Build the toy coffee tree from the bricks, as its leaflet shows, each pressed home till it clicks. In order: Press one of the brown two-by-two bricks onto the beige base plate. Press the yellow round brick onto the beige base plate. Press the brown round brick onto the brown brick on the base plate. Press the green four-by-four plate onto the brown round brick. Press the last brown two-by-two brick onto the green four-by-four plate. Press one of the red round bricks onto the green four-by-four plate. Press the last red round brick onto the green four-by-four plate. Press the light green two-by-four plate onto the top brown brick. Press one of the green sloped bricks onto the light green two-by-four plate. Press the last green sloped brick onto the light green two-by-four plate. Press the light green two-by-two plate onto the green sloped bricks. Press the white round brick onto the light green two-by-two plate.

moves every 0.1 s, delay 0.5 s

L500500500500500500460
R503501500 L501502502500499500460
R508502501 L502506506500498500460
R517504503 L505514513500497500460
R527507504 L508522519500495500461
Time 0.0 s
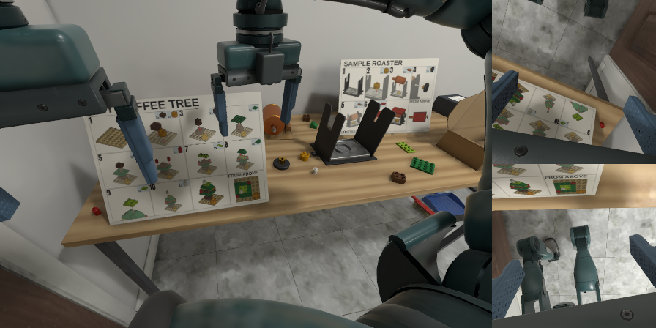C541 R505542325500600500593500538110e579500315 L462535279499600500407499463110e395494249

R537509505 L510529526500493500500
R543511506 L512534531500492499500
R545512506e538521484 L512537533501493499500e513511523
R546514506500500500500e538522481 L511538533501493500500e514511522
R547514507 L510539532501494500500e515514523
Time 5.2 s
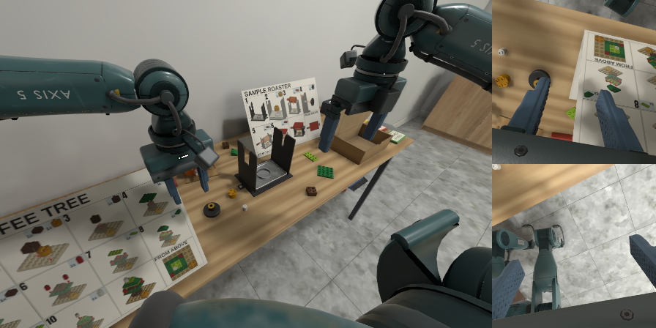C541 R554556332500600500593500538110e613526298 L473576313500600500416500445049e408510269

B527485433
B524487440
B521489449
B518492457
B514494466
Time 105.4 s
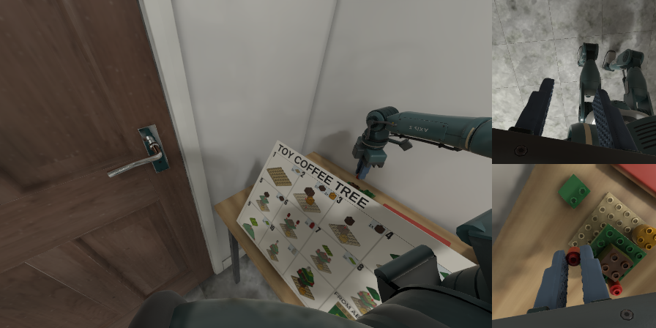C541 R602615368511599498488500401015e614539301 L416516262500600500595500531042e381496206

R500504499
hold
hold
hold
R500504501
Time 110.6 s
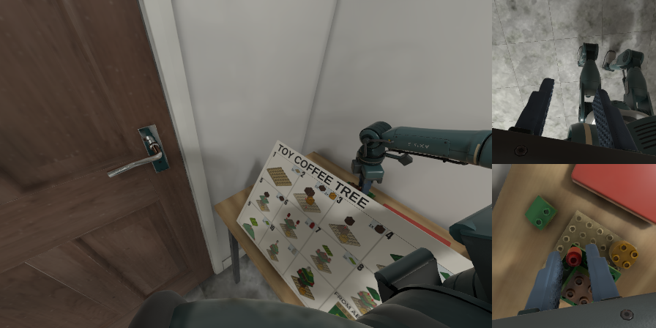C541 R602622359521598496481500402026e617540297 L416516262500600500595500531042e381496206

R500488500
R500484500
R499476502500500501500
R497470503500499503540
R496463504500498505540
R495458505501498507540
R493455507501498509540
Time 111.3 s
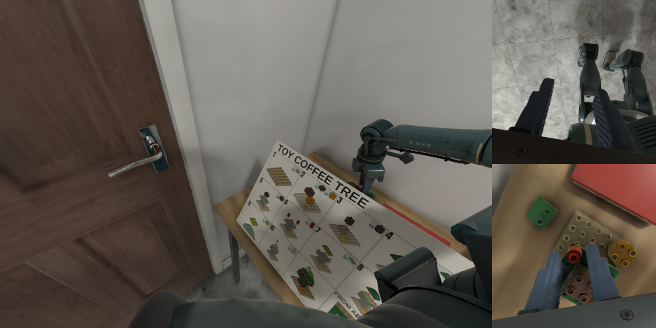C541 R602620359521598496481500402026e618540296 L416516262500600500595500531042e381496206

R493455507501498509534
R494458507501498508500
R495463506501498507500
R496474505501499505500
R497484503
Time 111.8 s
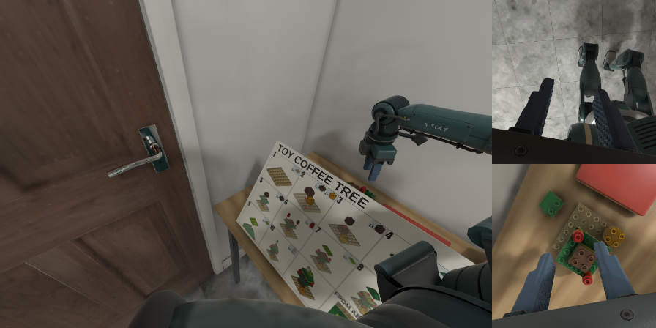C541 R600603361515599497483500401047e620539293 L416516262500600500595500531042e381496206

R499493501500500501500
hold
hold
hold
B499500498
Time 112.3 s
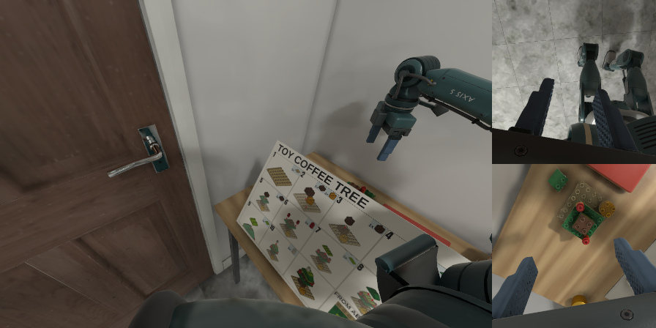C541 R598582364501600500486500401081e619537293 L416516262500600500595500531042e381496206

B496499491
R500500500 B492499482
B488498472
B484498463
B480497454
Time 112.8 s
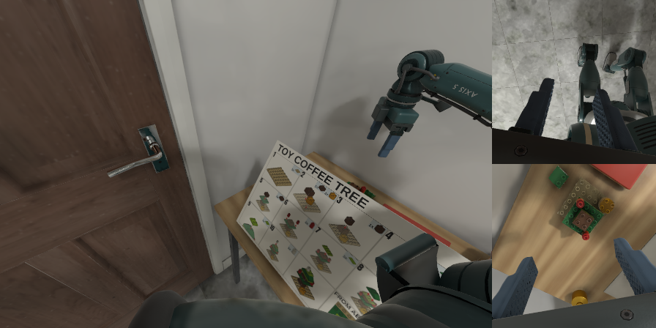C541 R597581365500600500486500401081e619536293 L416516262500600500595500531042e381496206

B477497446
B474497438
B471497433
B468497428
B466497422
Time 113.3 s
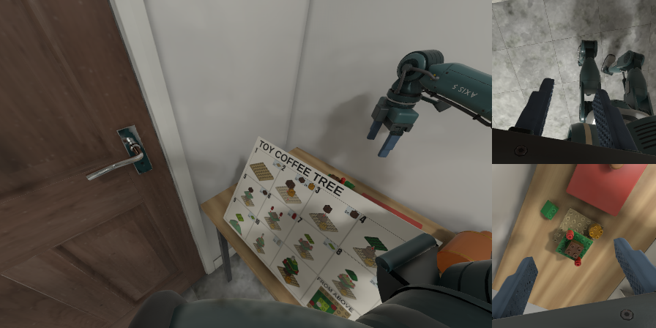C541 R597581365500600500486500401081e618536296 L416516262500600500595500531042e381496204

B465497418
B465496417
B464496416
B463497415
B464497417
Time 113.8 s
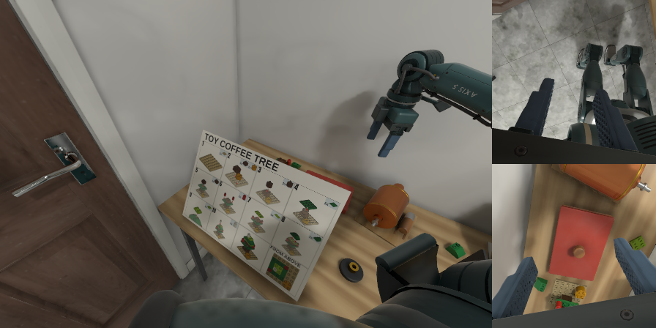C541 R597581365500600500486500401081e616536298 L416516262500600500595500531042e381496203

B465497419
B467497423
B469497427
B472497433
B474497440
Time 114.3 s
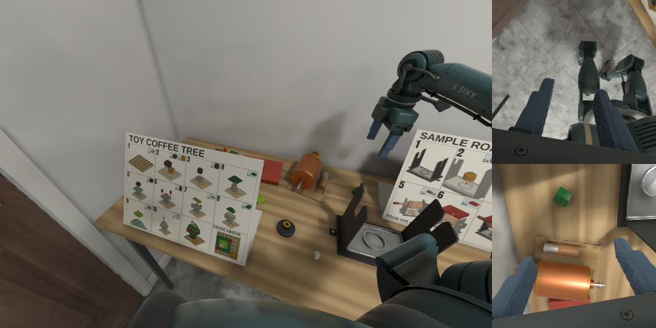C541 R597581365500600500486500401081e616536298 L416516262500600500595500531042e381496203

B477497447
B481497455
B485498464
B489498474
B493499483
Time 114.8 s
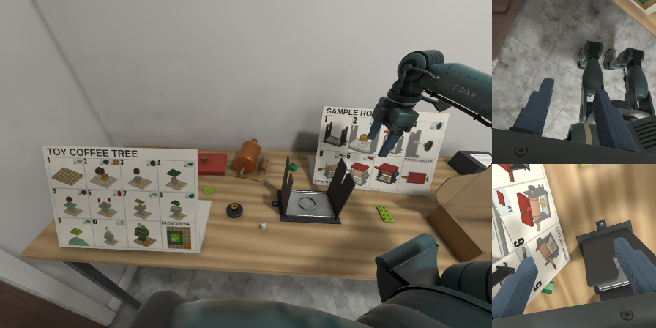C541 R597581365500600500486500401081e617536297 L416516262500600500595500531042e381496204

hold
hold
hold
hold
hold
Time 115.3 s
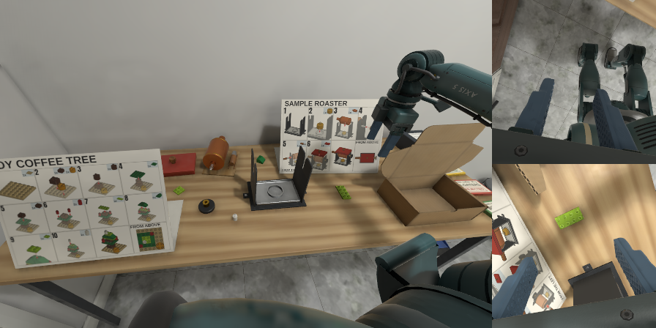C541 R597581365500600500486500401081e619536294 L416516262500600500595500531042e381496205

hold
hold
R499505501
R498513502500499500500
R496524504500497500500
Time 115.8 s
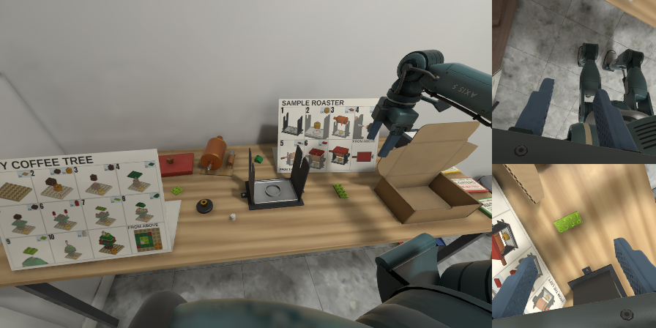C541 R597581365500600500486500401081e619536293 L416516262500600500595500531042e381496206

R495534505500495500500
R495543506500494500500
R495548507500493500500
R496550506501492500500
R496549506501492500500
R497544505500493500500
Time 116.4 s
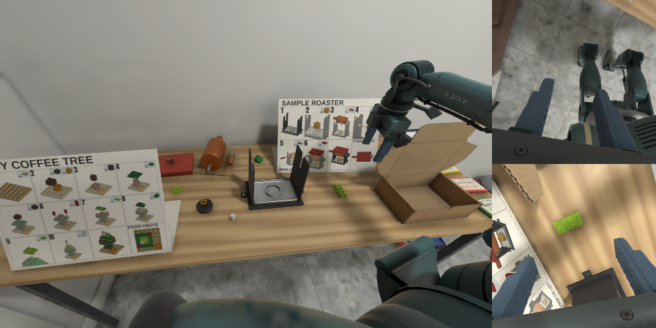C541 R596588366500600500489500401081e619537294 L416516262500600500595500531042e381496206

R498536504500494500500
R499526502
R499517501
R500509501500499500500
R500504501
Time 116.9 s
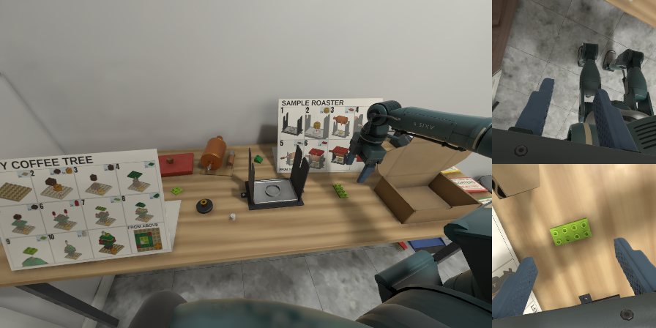C541 R594613369500600500502500400081e616540298 L416516262500600500595500531042e381496206

R500501500
hold
hold
R500500500
R500501500
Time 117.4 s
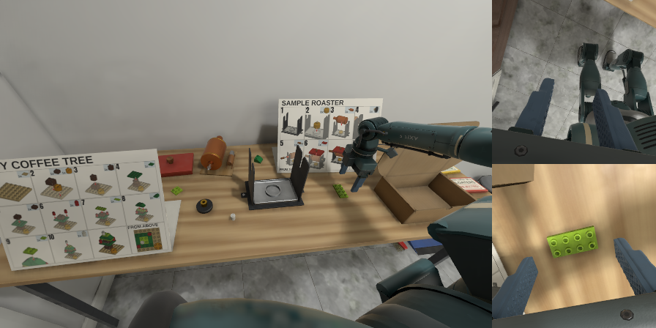C541 R593624370500600499507499400081e613542302 L416516262500600500595500531042e381496206

R499506500
R497513501501500501500
R496520501e495502507
R497525501
R497522502500499500500
R499519500
R499512500
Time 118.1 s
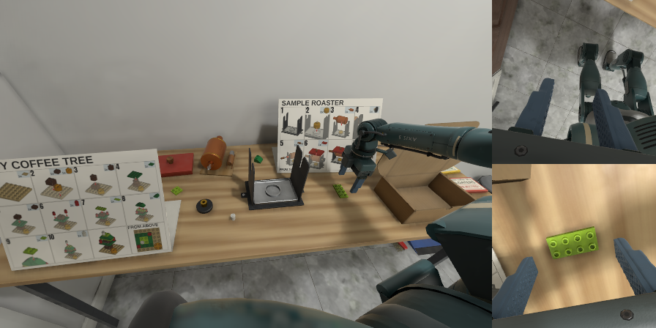C541 R593626370500600500507500400081e613543302 L416516262500600500595500531042e381496206

R500506500
R500502500
hold
hold
hold
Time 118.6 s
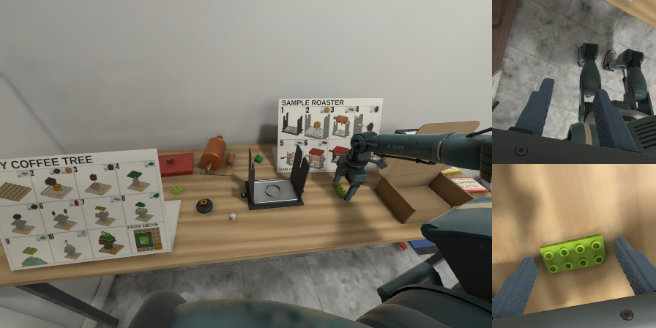C541 R592636370500600500508500400081e610545306 L416515262500600500595500531042e381496206

R500500500500500500460
R500500500500500500460
R500500500500500500460
R500500500500500500460
R500500500500500500490
R500500500500500500490
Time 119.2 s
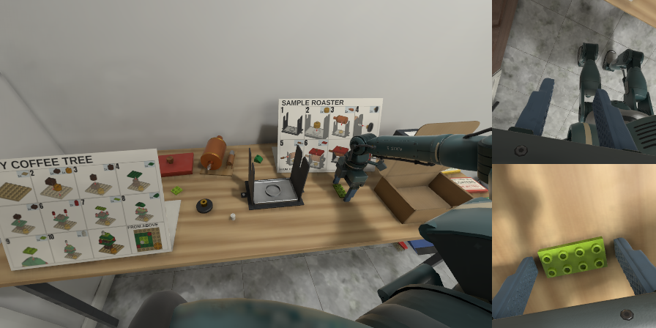C541 R592637370500600500508500400081e609545306 L416515262500600500595500531042e381496206

R500499500500500500490
R500496500
R500492500
R500486500
R499479501500499500500
R497471502500497500500
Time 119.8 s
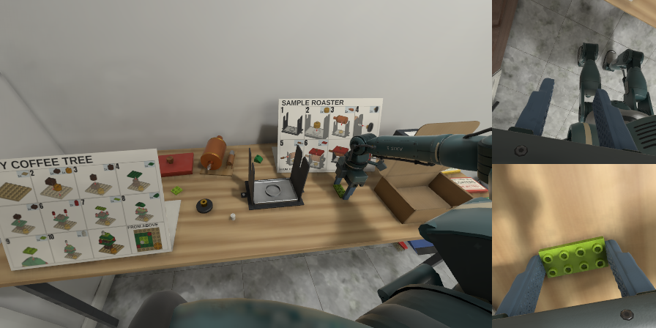C541 R592637370500600500508500400063e609545306 L416515262500600500595500531042e381496206

R495462503500494500500
R493456503500492500500
R492451505500491500500
R491449506499490500500
R490448506499490500500
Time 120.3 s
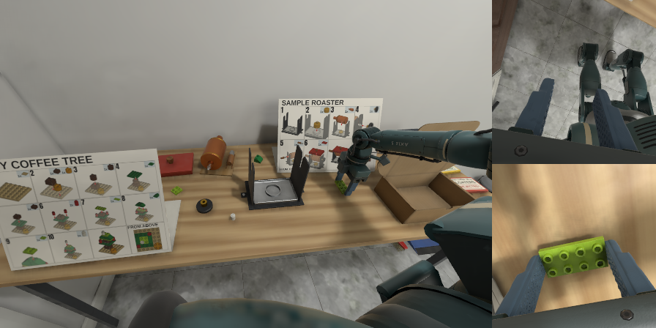C541 R591630370500600500509500400063e611544305 L416515262500600500595500531042e381496206

R488447507500490500500e495486505
R489452507500491500500
R489456506500492500500
R491467505500494500500
R494477503500496500500
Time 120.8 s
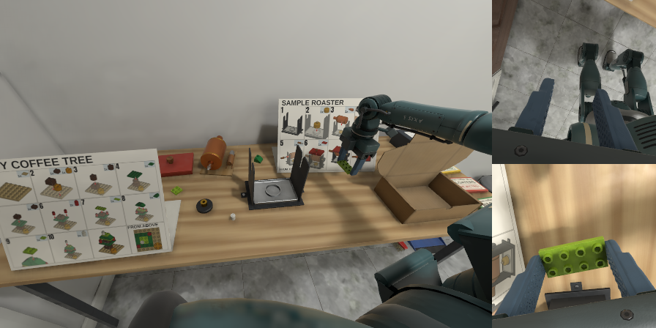C541 R587605373500600500525500403063e613539302 L416515262500600500595500531042e381496206

R497488502500497500500
R498495501
hold
R500500500
hold
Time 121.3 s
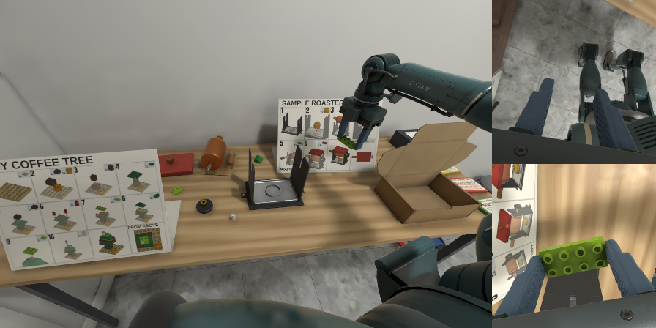C541 R582583376500600501538501408063e610533305 L416516262500600500595500531042e381496206

B501500503
B505502510
B511504521
B517507533
B523509544
B527511553
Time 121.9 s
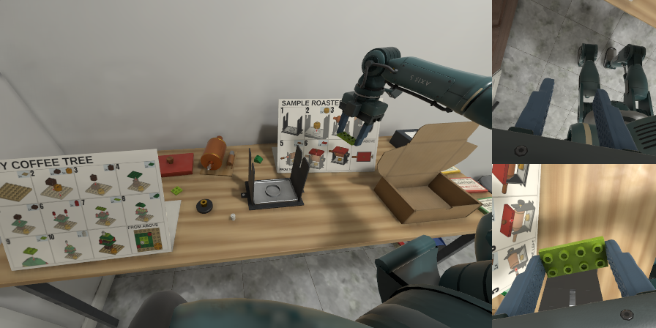C541 R581581376500600500540501408063e610533306 L416516262500600500595500531042e381496206

B531512562
B534514569
B537516574
B539517579
B541518582
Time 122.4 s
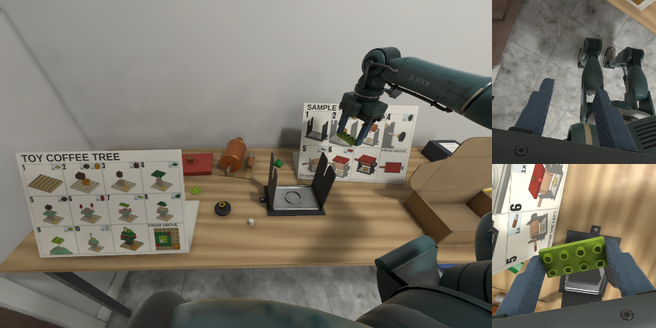C541 R581581376500600501540501408063e612533303 L416516262500600500595500531042e382496207

B541518582
B539517579
B538516578
B535515572
B533514565
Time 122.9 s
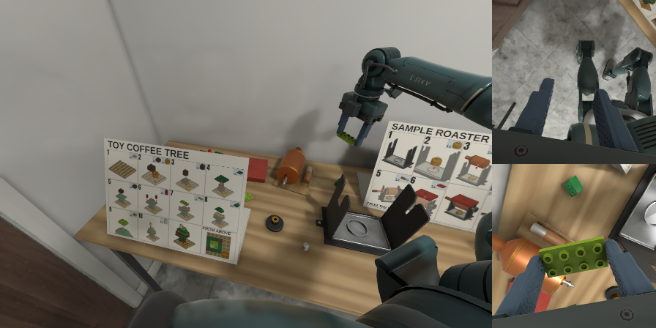C541 R581581376500600500540500408063e614533301 L416516262500600500595500531042e382496207

B529512559
B525510549
B520508539
B515505529
B508503518
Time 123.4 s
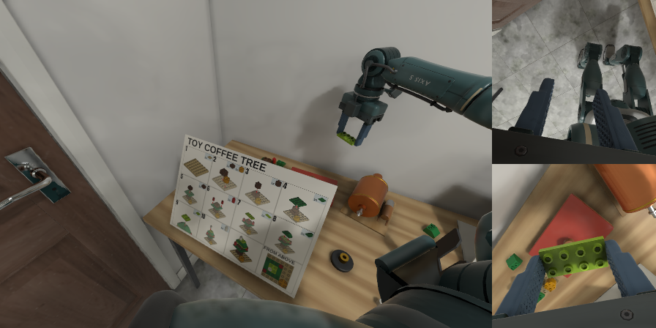C541 R581581376500600500540500408063e613533302 L416516262500600500595500531042e382496207

hold
hold
hold
hold
hold
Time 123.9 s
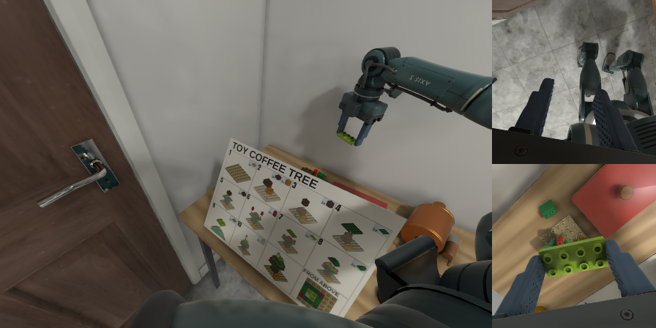C541 R582581376500600500540500408063e611533305 L416516262500600500595500531042e382496206

hold
R502502499
R502506498500498500500
R498513498500495500500
R491520499500492500500
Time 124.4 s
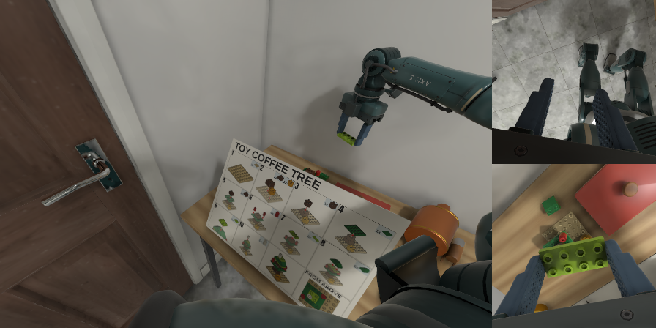C541 R582581376500600500540501408063e610533306 L416516262500600500595500531042e381496206

R480527502500488499500
R471532505500484499500
R467535507500483500500
R468535507500483500500
R471532506500485500500
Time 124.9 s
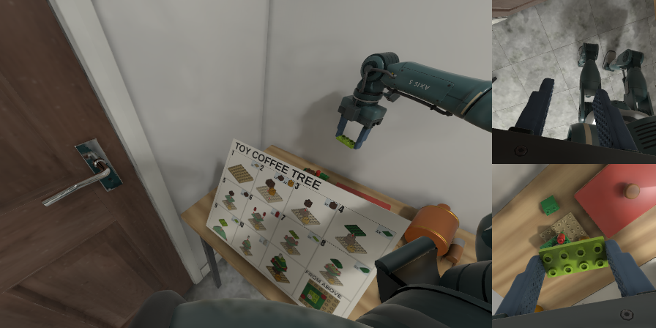C541 R581585376500600501544501410063e610533306 L416516262500600500595500531042e381496206

R477527506500489500500
R486520504500493501500
R493514502500496501500
R498508500
R499504500
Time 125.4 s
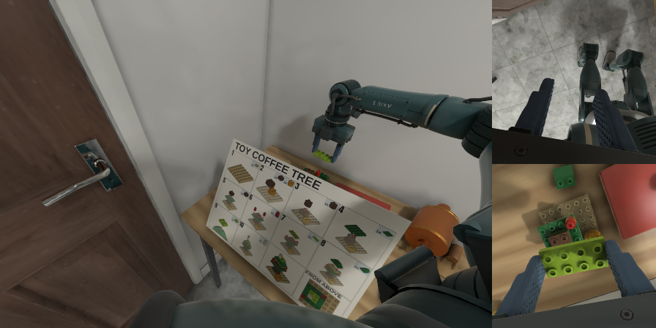C541 R566602378501600500568500426063e604537312 L416516262500600500595500531042e381496206

hold
hold
hold
R501504500
R501508501
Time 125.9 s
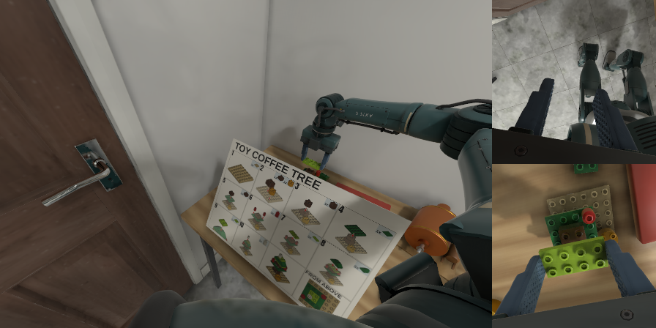C541 R561611379500600500574500433063e599540316 L416516262500600500595500531042e381496206

R501512501
R500514501
R500515500
R500513500
R500509500
R500507500
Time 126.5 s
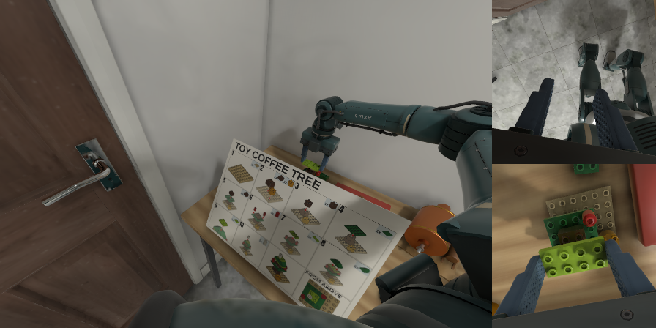C541 R561613380500600500574500433063e599541316 L416516262500600500595500531042e381496206

R500507500
R500509500500501499500
R500511500
R500510500500500500500e497500503
R501511500
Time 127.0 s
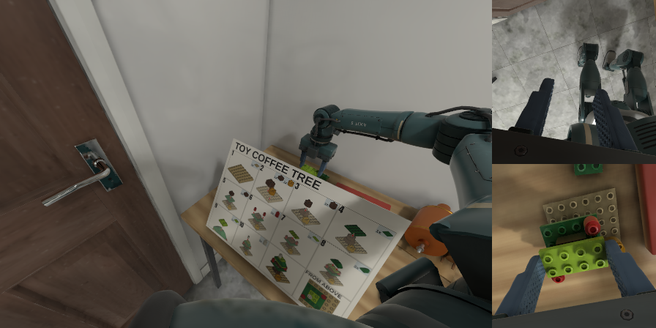C541 R561619380499600500574500433063e598543317 L416516262500600500595500531042e381496206

hold
hold
R501506500
R501501500500500500511
hold
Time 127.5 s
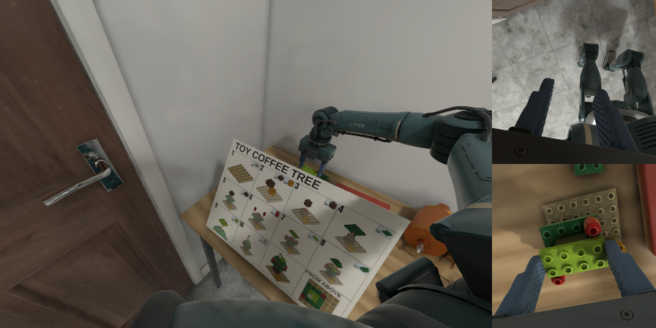C541 R561620380500600500574500433063e597543318 L416516262500600500595500531042e381497206

R500499500
hold
hold
hold
R500498500
R500495500
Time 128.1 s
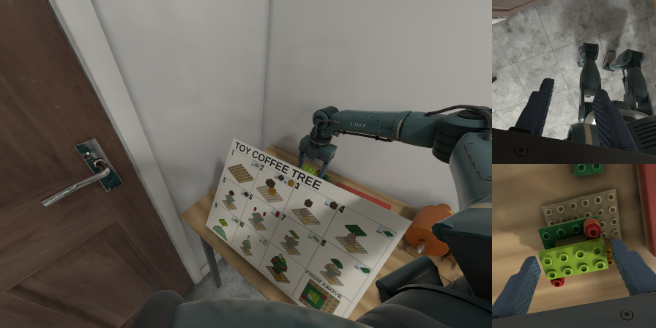C541 R561620380500600500574500433074e597542317 L416515262500600500595500531042e381496205

R501490501
R504487502
R511487504500501500500
R520492508500503500475
R531501512499504500500
R538510515499505500500
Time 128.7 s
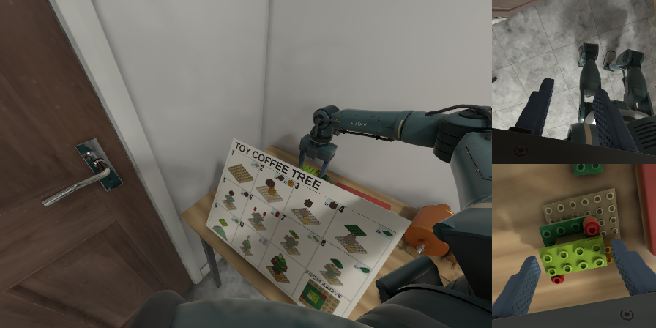C541 R561619380500600500574500433074e597542317 L416516262500600500595500531042e381496206

R536516515500506500500
R530519512501505500500
R519517508500503500500
R511513505500502500500
R504508502
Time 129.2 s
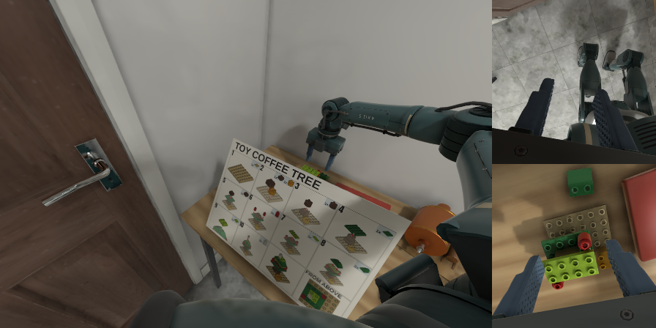C541 R569615383500600500571500430061e599541316 L416516262500600500595500531042e381496206

R501505500
hold
hold
hold
R500507502
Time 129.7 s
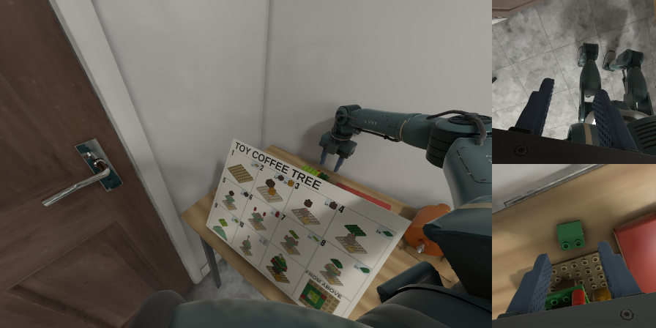C541 R582623389499600500566500425049e596546318 L416516262500600500595500531042e381496206

R499515502500500499500
R499522502
R499524502
R500520501
R500513501
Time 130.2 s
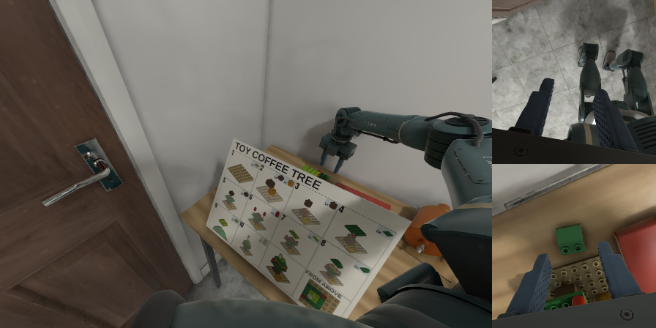C541 R582624389500600500566500425049e596546318 L416516262500600500595500531042e381496206

R500506500
hold
hold
hold
hold
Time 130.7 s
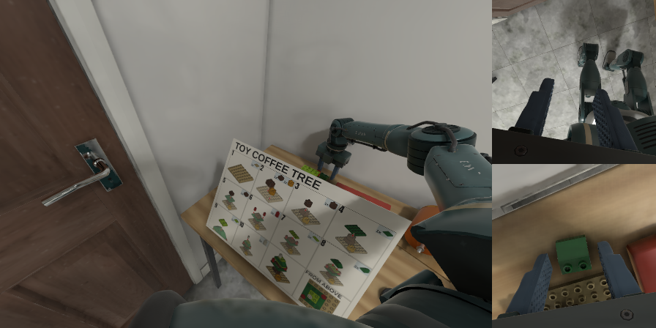C541 R582635390500600500566499425049e591551320 L416516262500600500595500531042e381496206

R500500500500500500460
R500500500500500500460
R500500500500500500460
R500500500500500500465
hold
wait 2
